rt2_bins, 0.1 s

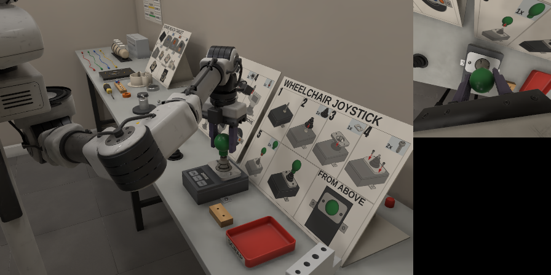R 616 -181 124, -1 1 -100, 32 -95 -1, 46. Base. Camera 124 -840 541, 50 75 -43, 82 -57 -4

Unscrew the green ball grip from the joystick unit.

0 128 128 128 128 128 128 113 128 128 128
